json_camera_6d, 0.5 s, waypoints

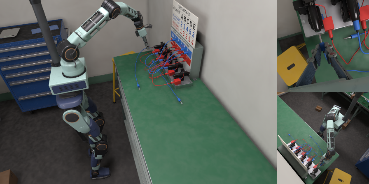R 77 -385 1745, 34 68 65, 23 61 -75, 13. Base. Camera 1772, -6 -77 -64
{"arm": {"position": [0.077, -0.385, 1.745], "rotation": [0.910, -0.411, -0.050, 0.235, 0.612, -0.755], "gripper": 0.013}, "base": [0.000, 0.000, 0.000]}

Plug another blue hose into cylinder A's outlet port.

{"arm": {"position": [0.085, -0.387, 1.746], "rotation": [0.908, -0.417, -0.043, 0.244, 0.610, -0.754], "gripper": 0.000}, "base": [0.000, 0.000, 0.000]}
